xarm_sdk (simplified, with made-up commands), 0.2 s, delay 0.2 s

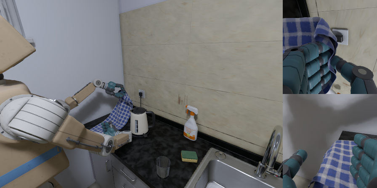R 490 177 856, -17 97 -17, 98 17 1, 108, tips 0 -69 181, 43 65 184, 14 65 184, -14 65 184, -43 65 184. L 829 211 1095, 81 -32 -50, 47 -18 87, 0, tips 0 13 181, 43 -9 184, 14 -9 184, -14 -9 184, -43 -9 184. Camera -59 -652 1515, 76 55 -34, 58 -81 -3
right.set_servo_cartesian([490.0, 177.1, 855.8, 178.0, -80.4, 102.1])
right.set_gripper_position(588)
right.move_thumb(0.0, -68.8, 180.5)
right.move_index(42.7, 65.2, 183.6)
right.move_middle(14.2, 65.2, 183.6)
right.move_ring(-14.2, 65.2, 183.6)
right.move_little(-42.7, 65.1, 183.6)
left.set_servo_cartesian([829.3, 211.4, 1095.2, 120.0, 0.3, 68.8])
left.set_gripper_position(0)
left.move_thumb(0.0, 13.3, 180.7)
left.move_index(42.7, -8.7, 183.8)
left.move_middle(14.2, -8.8, 183.9)
left.move_ring(-14.2, -8.8, 183.9)
left.move_little(-42.7, -8.6, 183.8)

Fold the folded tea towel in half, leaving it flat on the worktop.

right.set_servo_cartesian([520.8, 179.8, 852.7, 180.8, -80.2, 93.0])
right.set_gripper_position(595)
right.move_thumb(0.0, -69.4, 180.4)
right.move_index(42.7, 66.6, 183.7)
right.move_middle(14.2, 66.6, 183.7)
right.move_ring(-14.2, 66.6, 183.7)
right.move_little(-42.7, 65.2, 182.6)
left.set_servo_cartesian([860.0, 206.4, 1098.4, 120.0, 0.3, 70.0])
left.move_thumb(0.0, -15.4, 165.3)
left.move_index(42.7, 3.8, 178.1)
left.move_middle(14.2, 3.8, 178.1)
left.move_ring(-14.2, 3.8, 178.1)
left.move_little(-42.7, 3.9, 178.1)
